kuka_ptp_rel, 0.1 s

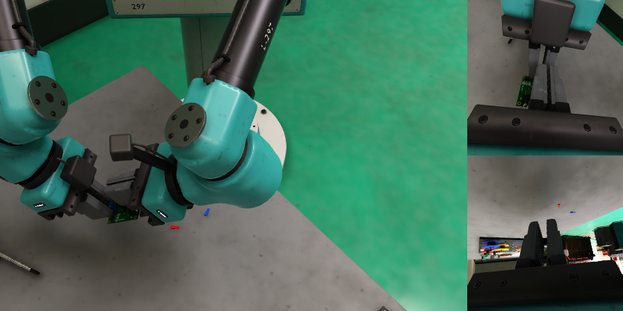R joints -4 54 71 14 51 -85, 759 -146 94, 9 52 -85, -98 17 1, 9. L joints -15 69 46 43 70 80, 760 -109 133, -15 -85 -50, -98 18 0, 2. Camera 1102 35 685, -59 2 -81, 3 100 0

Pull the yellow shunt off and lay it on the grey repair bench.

R: GRIP(0.0)
L: PTP_REL {A1 -0.03, A2 -0.08, A3 -0.02, A4 -0.02, A5 0.06, A6 0.10}
L: GRIP(0.0)
